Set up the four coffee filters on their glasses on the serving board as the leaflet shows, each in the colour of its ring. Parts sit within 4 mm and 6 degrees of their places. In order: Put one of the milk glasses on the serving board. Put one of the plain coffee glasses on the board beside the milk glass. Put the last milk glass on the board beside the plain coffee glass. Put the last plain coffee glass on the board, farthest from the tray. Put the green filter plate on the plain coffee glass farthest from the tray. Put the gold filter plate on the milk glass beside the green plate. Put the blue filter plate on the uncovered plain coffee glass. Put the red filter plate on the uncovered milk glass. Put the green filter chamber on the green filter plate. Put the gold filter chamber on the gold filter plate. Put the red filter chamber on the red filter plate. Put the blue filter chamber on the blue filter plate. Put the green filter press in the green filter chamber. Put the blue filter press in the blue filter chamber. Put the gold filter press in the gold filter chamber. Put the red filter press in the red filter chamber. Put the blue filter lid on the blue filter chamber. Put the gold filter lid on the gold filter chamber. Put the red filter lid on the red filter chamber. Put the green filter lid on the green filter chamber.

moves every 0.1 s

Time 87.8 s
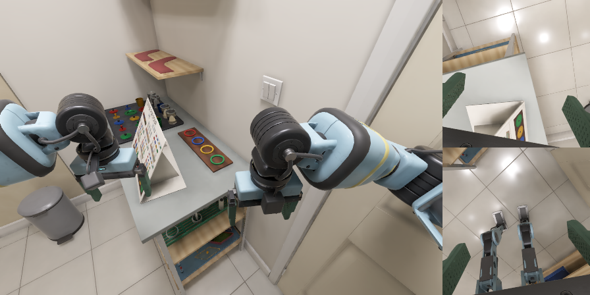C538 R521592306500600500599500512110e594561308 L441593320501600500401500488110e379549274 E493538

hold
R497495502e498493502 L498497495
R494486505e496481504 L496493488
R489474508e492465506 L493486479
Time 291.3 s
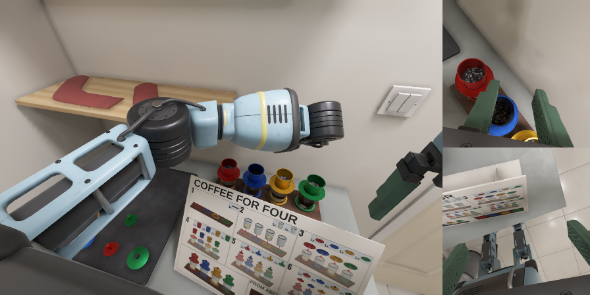C540 R564553277500600501592500461110e630521244 L534587362468570564590500544038e475544314 E515540

L483452498499517499500
L478453493499517499500e453467512
L474457489498516500500e451464507
L469461486497515500500
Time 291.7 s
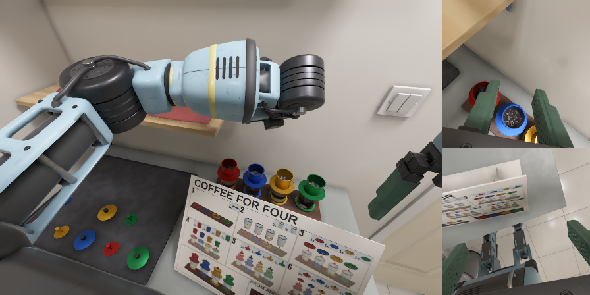C540 R564553277500600501592500461110e631521244 L523564359488571569599500517038e455530320 E515540

L465466484497514500500
L462471482496513500500
L459477480495512500500
L456484478493510500500
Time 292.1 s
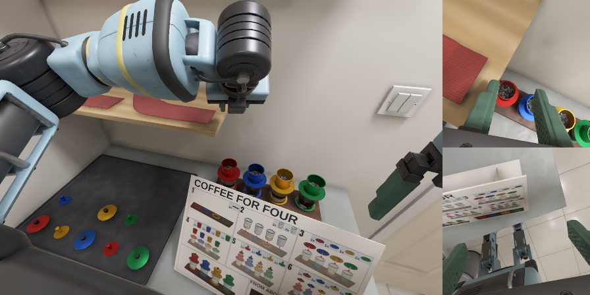C540 R564553277500600501592500461110e631521244 L506552350502575566600500497038e431523319 E515540

L454492477492508500500
L452500477492505500500
L451507477491503501500
L451514479490501501500
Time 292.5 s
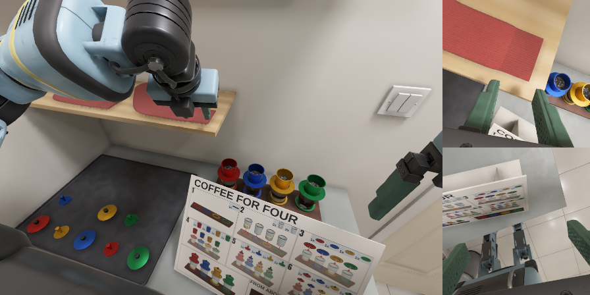C540 R564553277500600501592500461110e631521244 L487552341506581558599500489038e409526315 E515540

L452520481489498501500e456511482
L454526483489496501500
L455530487489494501500
L458536492489492501500
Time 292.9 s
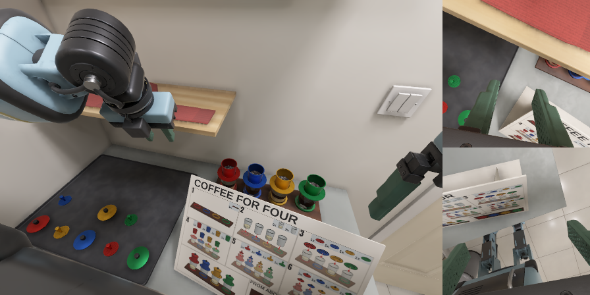C540 R564553277500600501592500461110e631521244 L464564333502590543600499496038e390532306 E515540

L461540496490489501500
L465543498491488500500
L468544500492488500500
L469545500494488500500
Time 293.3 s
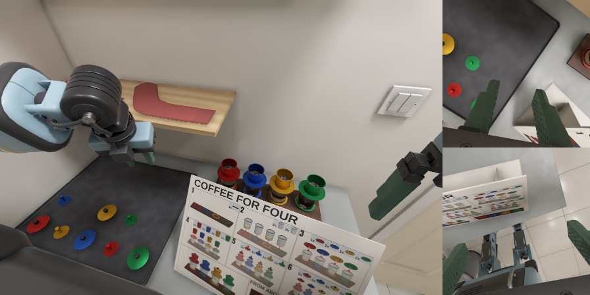C540 R564553277500600501592500461110e631521244 L449584332496595530599500514038e378542297 E515540

L470545499495489499500
L471546497496490499500
L472546497497490499500
L475547498497491499500
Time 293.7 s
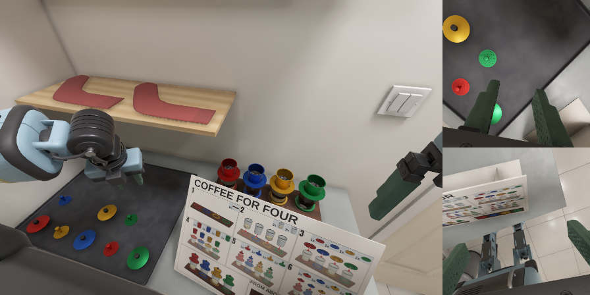C540 R564553277500600501592500461110e631521244 L436604331493597524596500529038e370549288 E515540

L477548500497491499500
L478549502497491499500
L478549503497491499500
L479548502497492499500
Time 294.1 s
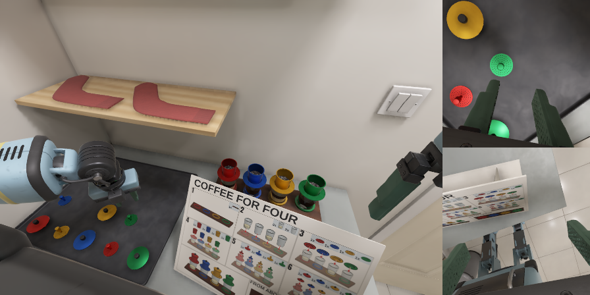C540 R564553277500600501592500461110e631521244 L427626332492598517591500542038e367554282 E515540

L481545502498492499500
L485536501499493499500
L490525500500496499500
L495512500500498500500e501499502
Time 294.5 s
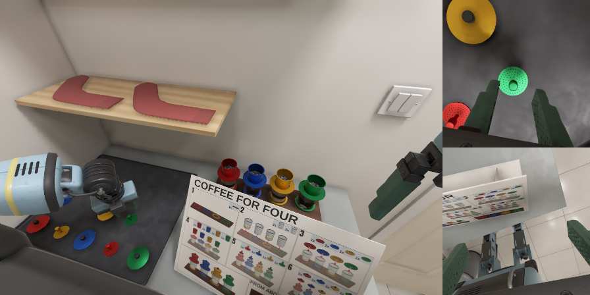C540 R564553277500600501592500461110e631521244 L421641332492599515587500550038e367557281 E515540

hold
hold
hold
L501510499
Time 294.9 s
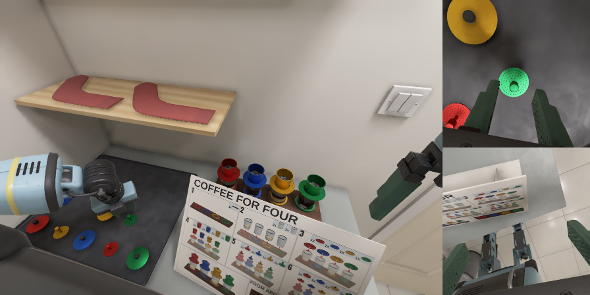C540 R564553277500600501592500461110e630521244 L421641332491598515586500550038e367556282 E515540

L501519498
L501520498
L500516499
L500509500
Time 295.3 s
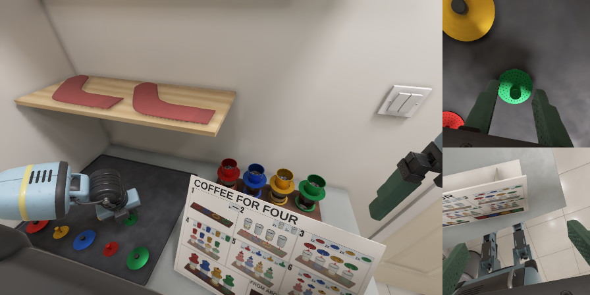C540 R564553277500600501592500461110e630521244 L421649331491599515586500550038e368559284 E515540

L500503500
hold
L500500500500500500462
hold
hold
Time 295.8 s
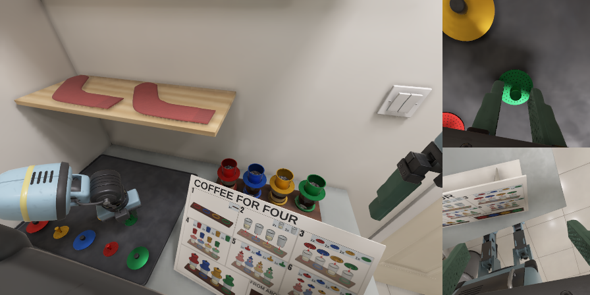C540 R564553277500600501592500461110e630521244 L421649331491599515586500550029e369559284 E515540

hold
hold
hold
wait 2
L501492500
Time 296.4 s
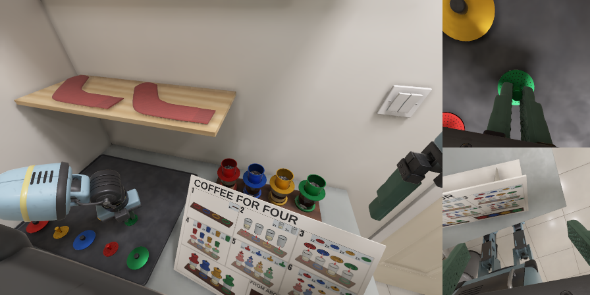C540 R564553277500600501592500461110e630521244 L421649331491599515586500550011e369559284 E515540

L503482500
L511471499500502500500
L519463498500503500500
L523458498500503500500
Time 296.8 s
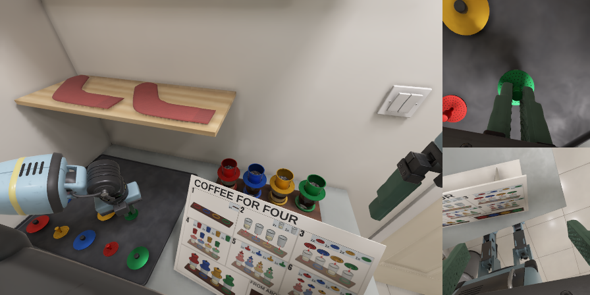C540 R564553277500600501592500461110e631521244 L424639331492598515587500548011e368557284 E515540

L525456497499503500500
L525456496499503500500
L524456496e508489513
L523456496500502500500
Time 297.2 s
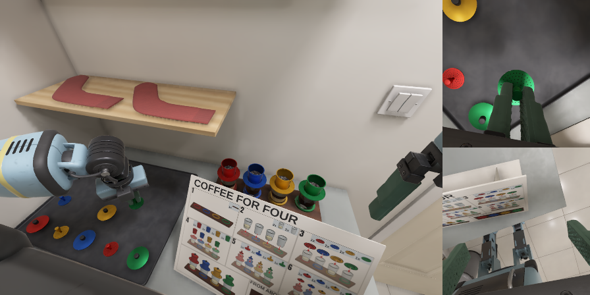C540 R564553277500600501592500461110e630521244 L436617329493599515589500545011e371553288 E515540

L523455497
L523455497499502500500
L522455497
L522455496
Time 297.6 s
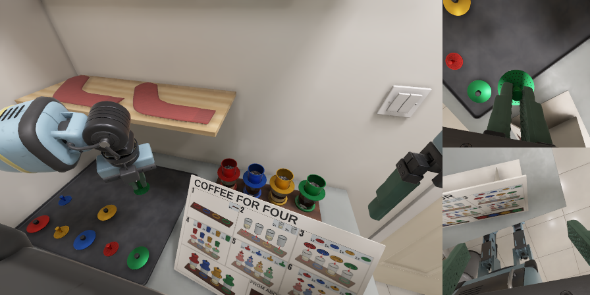C540 R564553277500600501592500461110e630521244 L446597328493599516591500542011e376548296 E515540

L522455496500501500500e518481518
L521455496e519478517
L520458496e519481516
L516468497e515481511
